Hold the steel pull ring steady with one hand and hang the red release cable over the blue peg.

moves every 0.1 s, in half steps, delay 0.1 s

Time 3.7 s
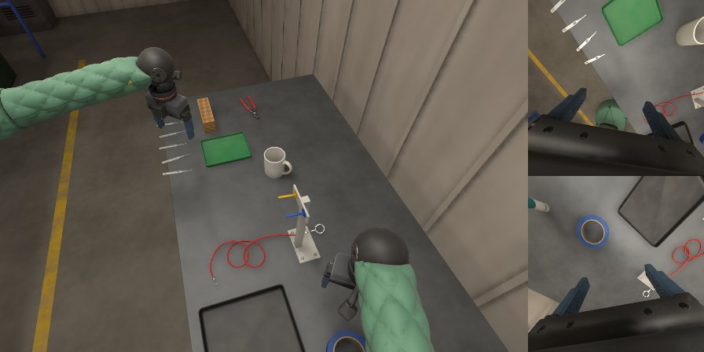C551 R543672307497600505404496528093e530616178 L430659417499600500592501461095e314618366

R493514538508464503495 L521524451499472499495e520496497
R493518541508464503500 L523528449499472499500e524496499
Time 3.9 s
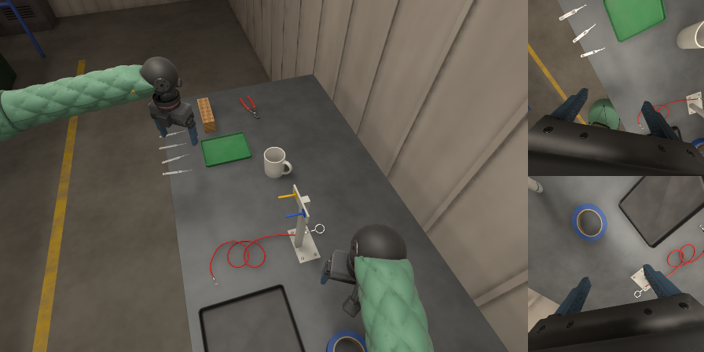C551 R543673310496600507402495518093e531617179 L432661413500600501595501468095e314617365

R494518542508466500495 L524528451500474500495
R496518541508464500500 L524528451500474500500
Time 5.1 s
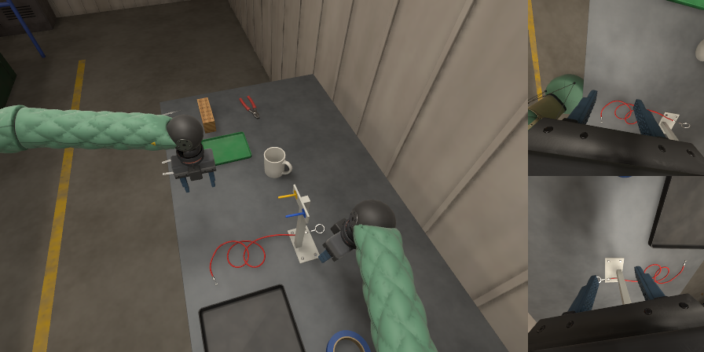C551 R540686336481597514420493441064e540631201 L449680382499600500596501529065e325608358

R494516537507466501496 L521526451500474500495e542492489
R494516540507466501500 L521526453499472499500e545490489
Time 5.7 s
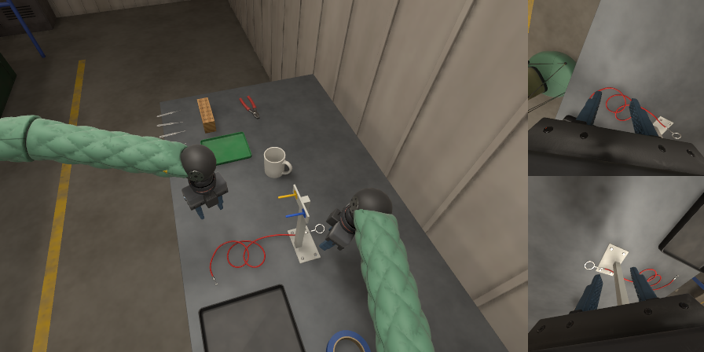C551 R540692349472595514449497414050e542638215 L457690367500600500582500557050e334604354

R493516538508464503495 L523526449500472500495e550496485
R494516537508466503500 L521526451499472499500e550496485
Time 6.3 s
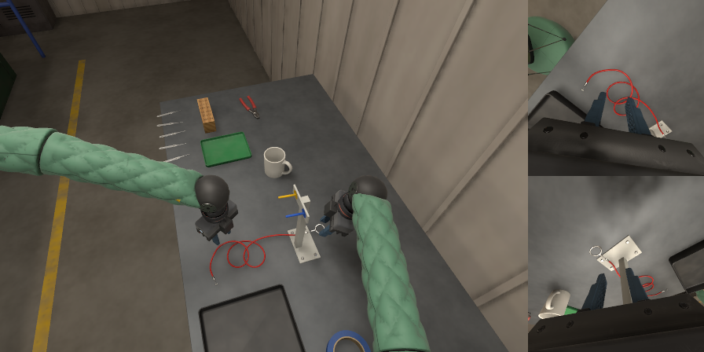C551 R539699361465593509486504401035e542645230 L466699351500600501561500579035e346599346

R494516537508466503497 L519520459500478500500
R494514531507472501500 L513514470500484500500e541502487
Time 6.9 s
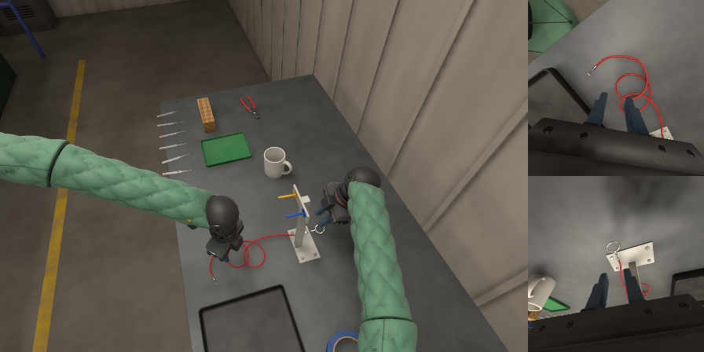C551 R538703371461592504516511402028e540651242 L470705342500600500546500589031e354597340

R497496497
hold
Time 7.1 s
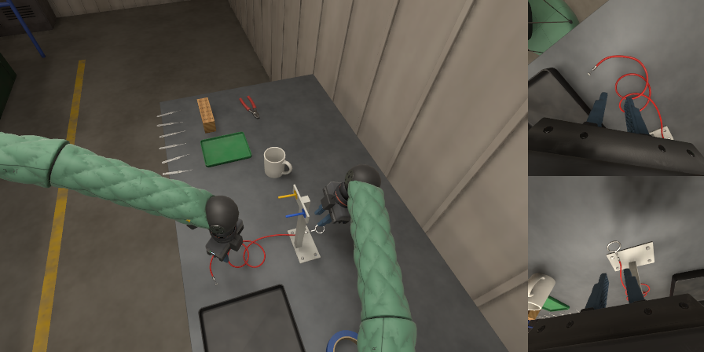C551 R538703371461592504516511402028e540651242 L470705342500600500546500589031e354597340

hold
R496494499 L497496500
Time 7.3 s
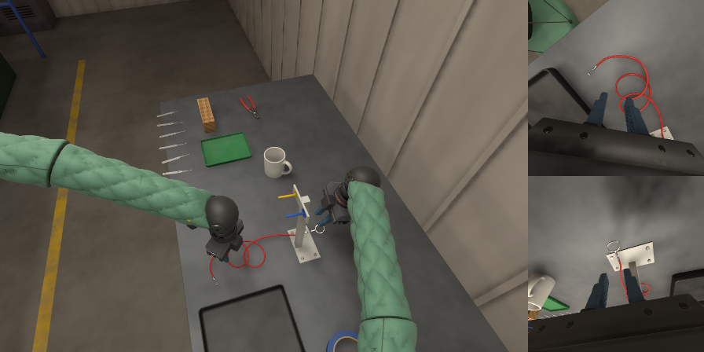C551 R538703371461592504516511402028e540651242 L470705342500600500546500589031e354597340

R496492499 L496494499
hold
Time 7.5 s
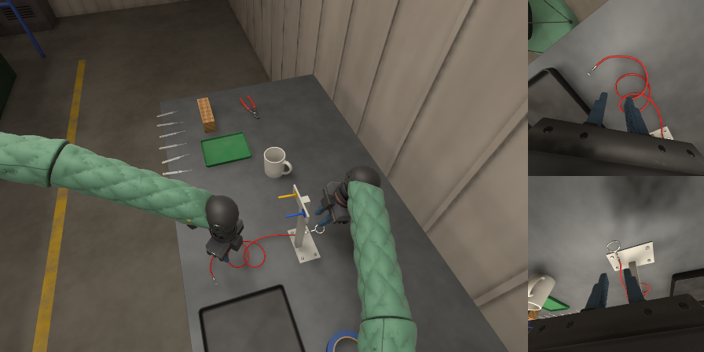C551 R538703371461592504516511402028e540651242 L470705342500600500546500589031e354597340

hold
R496496499
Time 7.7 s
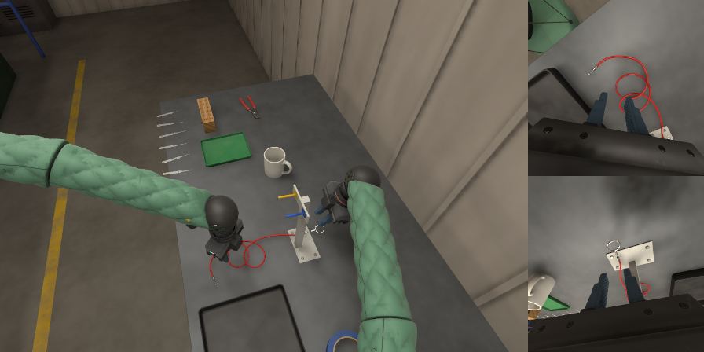C551 R537703370461592504516511402028e540651242 L470705342500600500546500589031e354597340

hold
R496500499 L497500500
R496508499 L497512500
R493522499 L497530500501504499500
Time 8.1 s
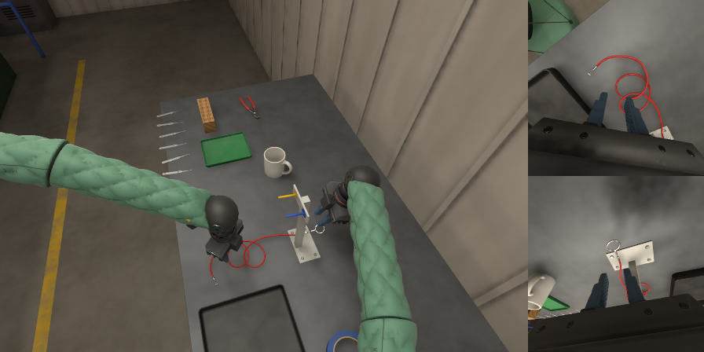C551 R537703370461592504516511402028e540651242 L470705342500600500546500589031e354597340

R489542500 L497556500500506500500e528544537
R486556500500498500500 L499568499500506500500e527562555
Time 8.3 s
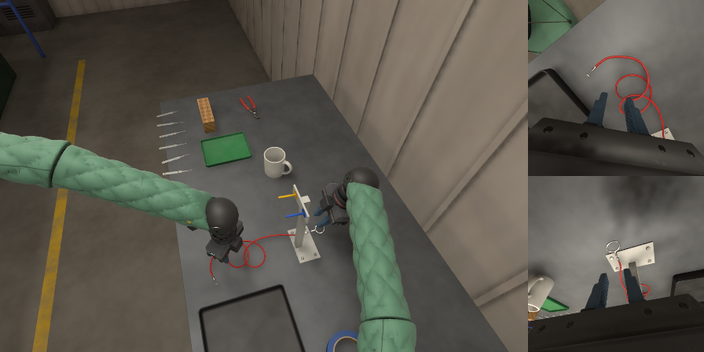C551 R537706370462592504516511402028e541653242 L470710342500600501548500588031e356600343

R486562500e498524521 L499566501e527558550
R486554500499498499500e496514521 L497554500501504499500e528540531
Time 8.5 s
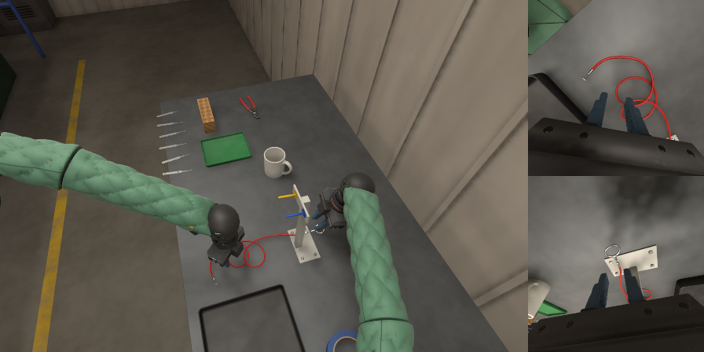C551 R535714370461592503517511402028e541655242 L470718342500600500549500587031e357605348

R486540497e494510523 L497538497e528528517
R486530497e496512521 L497526497e524524513
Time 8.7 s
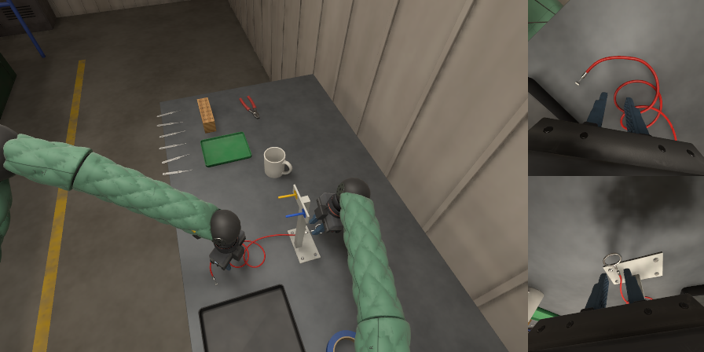C551 R535718371462592503517510402028e541655243 L470722343500600500550500587031e358606349

R490522499e496514521 L496518499e520522511
R493514501e496514521 L497510500e517520511
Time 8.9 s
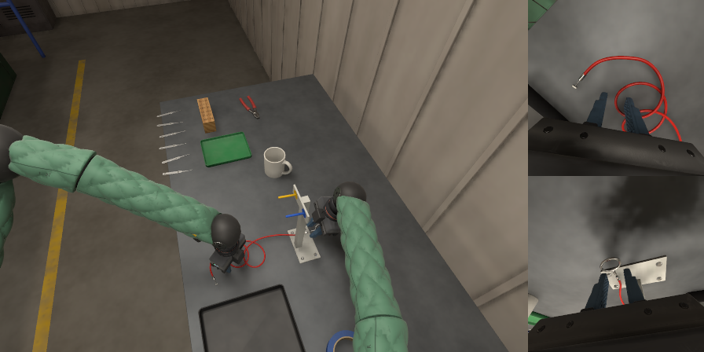C551 R533722370462592503517510402028e541655243 L470725342500600501551499586031e360607349

R497506500e497514520 Le514518511
R497500500e497514517
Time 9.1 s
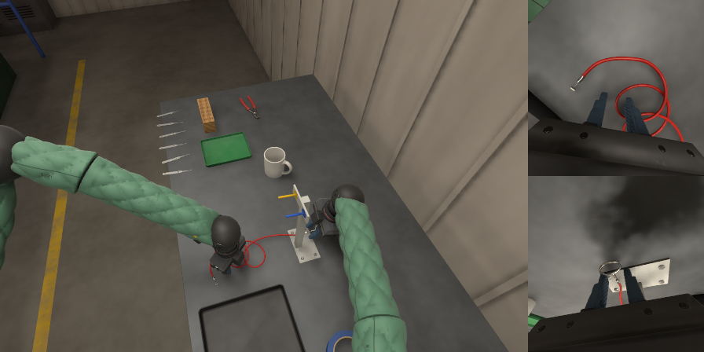C551 R533724370462592503517510402028e541655243 L470727342500600501551499586031e360608350

Re497514517
R496498499500500500472
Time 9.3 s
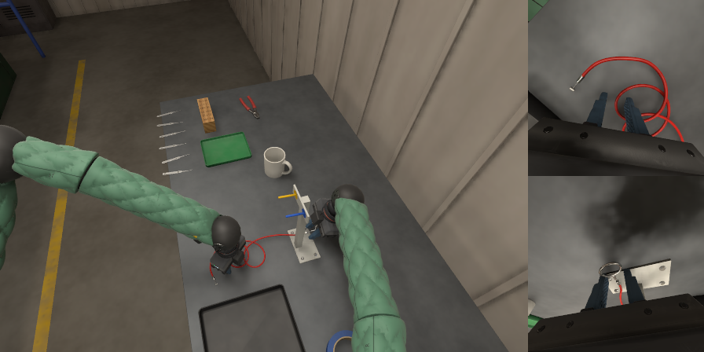C551 R533725371462592503517510402028e541655243 L470727342500600501551499586031e360608350

hold
hold
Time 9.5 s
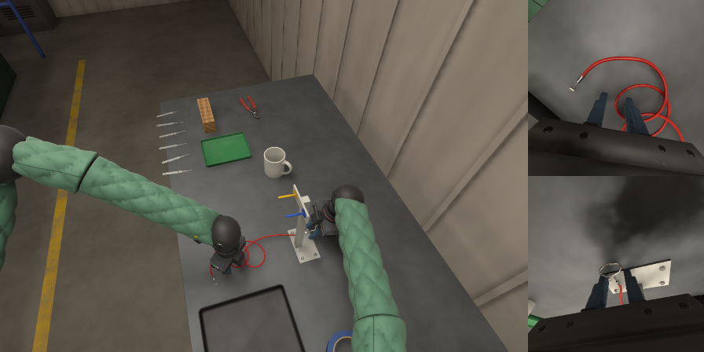C551 R533725371462592503517510402015e541655243 L470727342500600501551499586031e360608350

hold
hold
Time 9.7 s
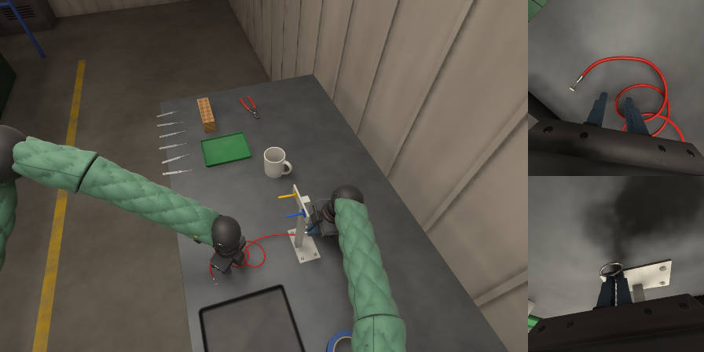C551 R533725371462592503517510402005e541655243 L470727342500600501551499586031e360608350

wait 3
L497500500
L497500500500500500469
hold
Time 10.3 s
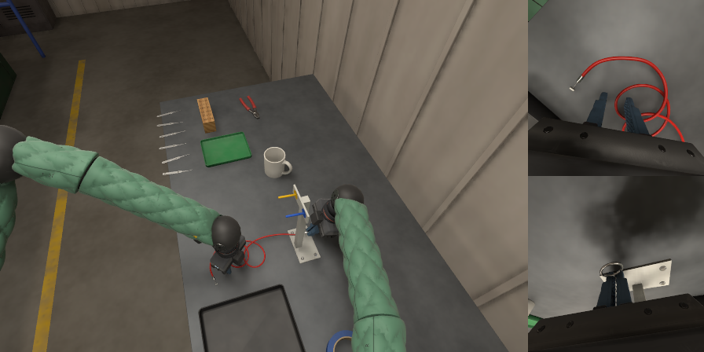C551 R533725370462592503517510402004e541655243 L470727342500600501551499586031e360608350

hold
hold
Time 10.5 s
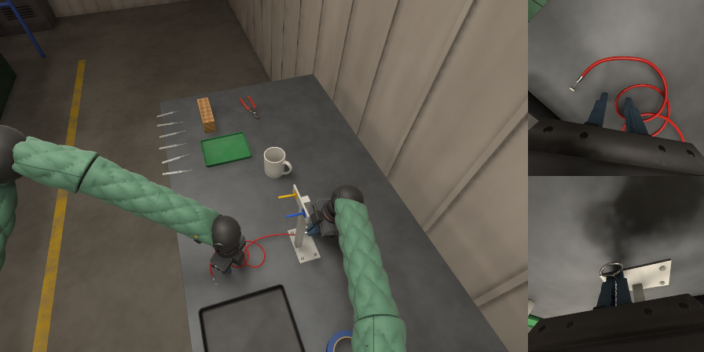C551 R533725370462592503517510402004e541655243 L470727342500600501551500586018e360608350

hold
hold
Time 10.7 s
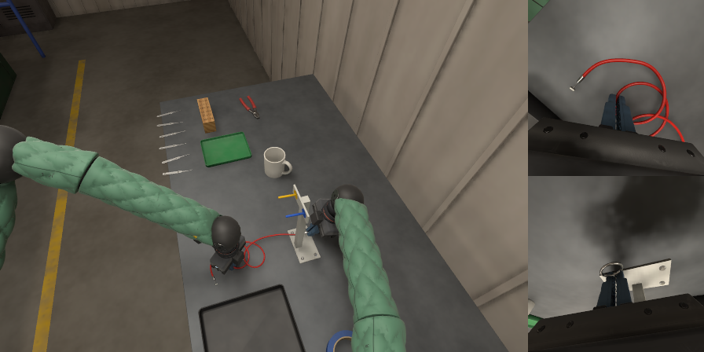C551 R533725370462592503517510402004e541655243 L470727342500600501551500586004e360608350

hold
L500488500
L503474500
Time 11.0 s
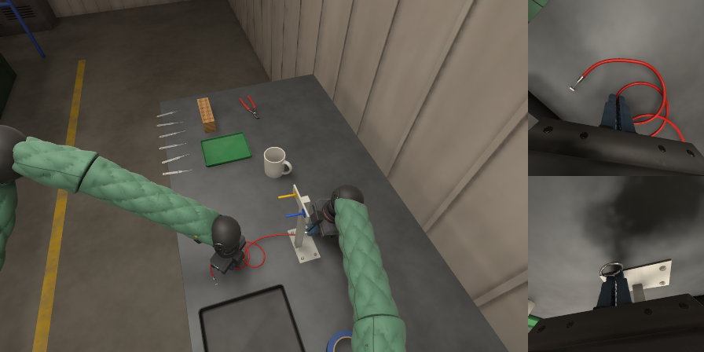C551 R533725371462592503517510402004e541655244 L470727342500600500551500586004e360608350

L506452500e503498497
L507436499e501496496
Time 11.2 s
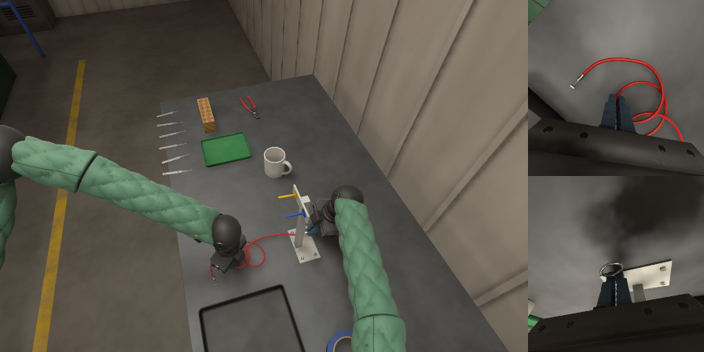C551 R533725371462592503517510402004e541655243 L471725342500600501551499586004e360607350

L516424499500508500500e501500499
L525420500500518500500e508506503
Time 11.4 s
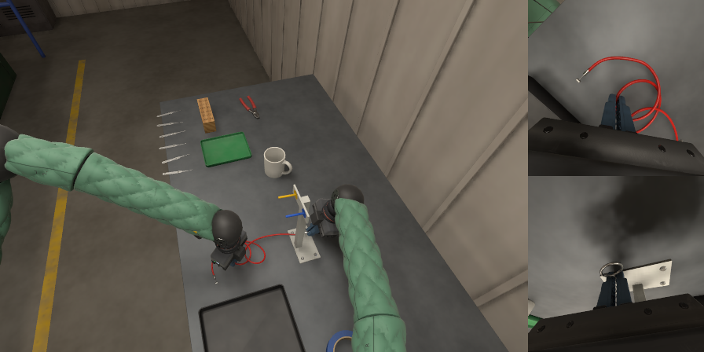C551 R533725370462592503517510402004e541655243 L472717342500600501551499586004e358605348

L534412503500528500500e514510506
L540404503500532500500e520514506
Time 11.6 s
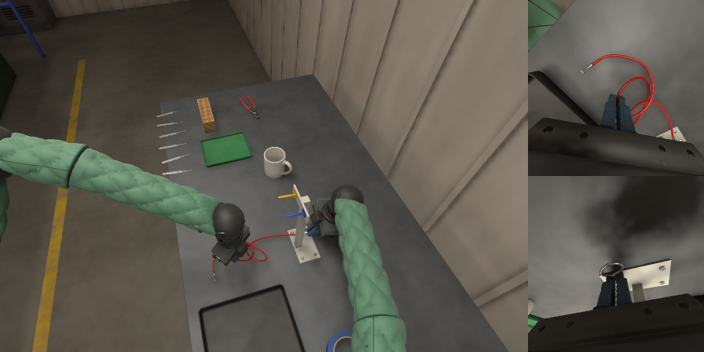C551 R533725370462592503517510402004e541655243 L475711342500600501556499583004e358605348

R499496499 L540404503500534500500e525516503
L541402502500536500500e530514502
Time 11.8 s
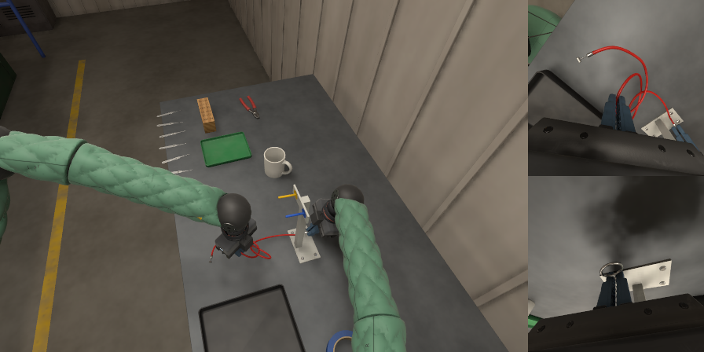C551 R533725371462592503517510402004e541655243 L479701343500600501565499576004e358604347

L541404502499534499500e534514500
L540404503499534499500e540516497
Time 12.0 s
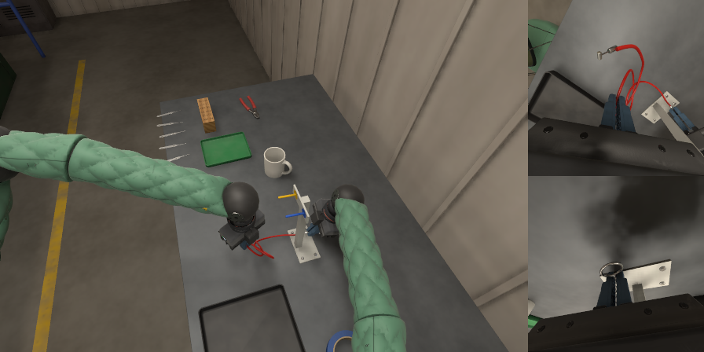C551 R533725370462592503517510402004e541655243 L484690343500600501575500566004e360605347

L540402503500534500500e545518495
R497496500 L541404502500534500500e551516492
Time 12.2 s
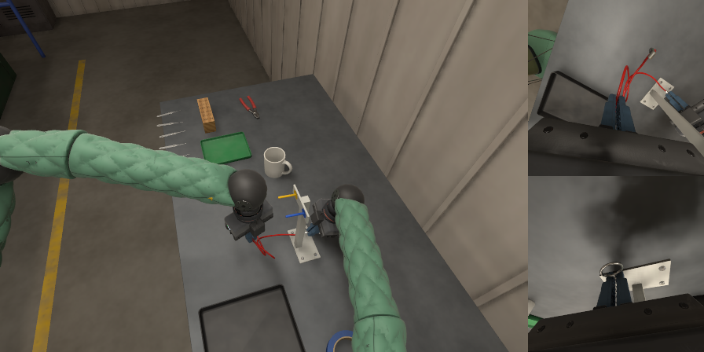C551 R533725370462592503517510402004e541655243 L488680344500600500583500556004e362605346

L537412503500532500500
L533420502500528500500
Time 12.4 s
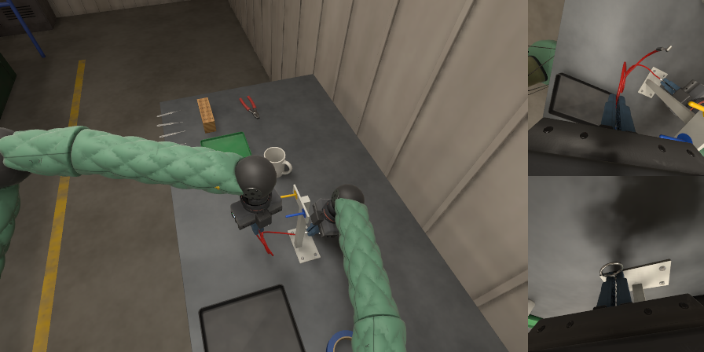C551 R533725371462592503517510402004e541655243 L494668344500600500591500542004e367605344

L521442502501520499500
L511462500501514499500
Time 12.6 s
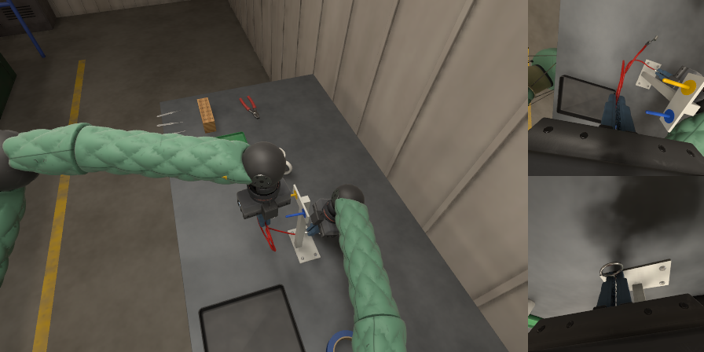C551 R533725370462592503517510402004e541655243 L497662344500600500594500535004e369606343

L503482500
hold
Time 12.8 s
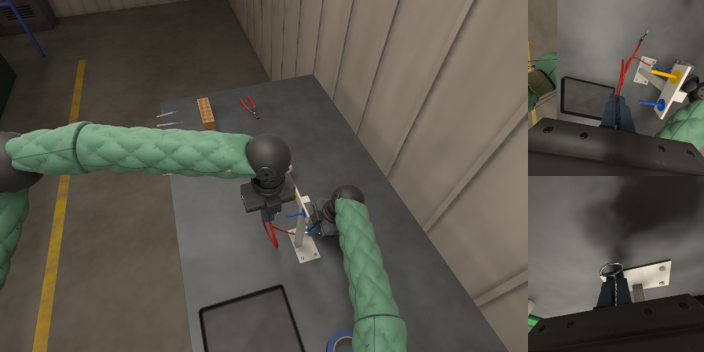C551 R533725371462592503517510402004e541655243 L499658345500600500595500530004e371606343

hold
hold
